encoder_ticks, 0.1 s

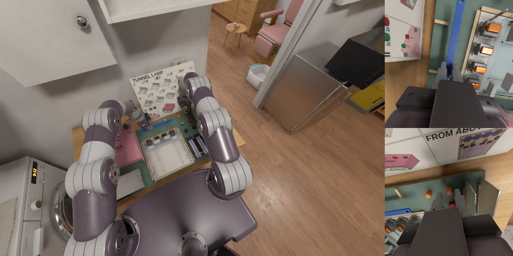R joints 10 69 7 55 0 49 -9, 590 -283 70, -1 0 -100, -1 -100 0, 30. L joints -17 66 8 61 22 41 -89, 565 -24 75, 1 -26 -97, -100 1 -1, 15. Torso joints 836. Base. Camera 8 -33 829, 48 -25 -84, -45 -89 0
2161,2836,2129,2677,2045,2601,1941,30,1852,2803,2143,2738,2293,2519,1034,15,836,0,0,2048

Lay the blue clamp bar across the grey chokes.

2161,2837,2128,2677,2045,2601,1941,30,1841,2672,2204,2882,2332,2459,999,0,836,0,0,2048
